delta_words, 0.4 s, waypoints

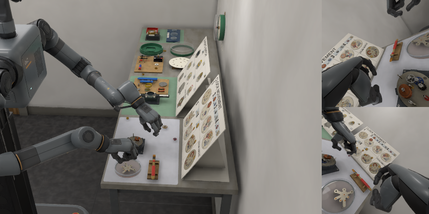R -114 979 1125, 30 95 8, 92 -31 25, 3, tips 17 32 107, 25 60 109, 6 44 74, -13 40 66. L -28 1027 1358, 25 97 -3, -70 20 68, 14, tips 17 -25 107, 26 -68 109, 6 -44 75, -13 -41 66. Base. Camera 1092, 0 55 84, 100 -1 0

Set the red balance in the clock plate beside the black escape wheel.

R right 1 open 1t500499500i500500500m500500500r500500500 L right 84 down 31 away 32 tipaway 8 ccw 1 tipleft 5 open 1t500500500i500500500m500500500r500500500 B500500500
